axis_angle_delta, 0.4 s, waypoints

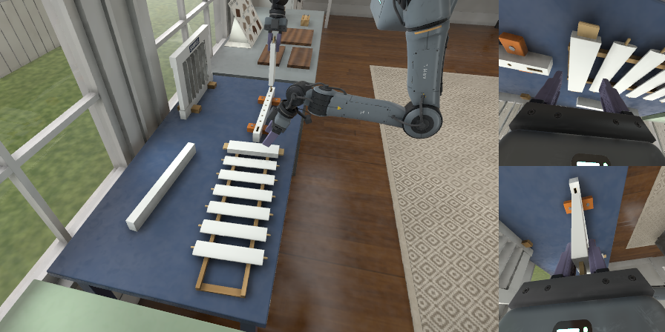R 437 -194 255, 1 38 -93, -100 2 0, 26. L 386 245 101, 44 2 -90, -4 100 0, 70. Base. Camera 286 1113 767, 14 -71 -68, -98 -20 0

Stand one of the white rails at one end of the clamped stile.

right position: 0.0 -0.1 0.0; rotation: 0.43 0.57 -0.70 0.5; gripper: 0.0
left position: 0.2 0.1 -0.5; rotation: -0.35 -0.79 -0.50 0.1
base: 0.0 0.0 0.0
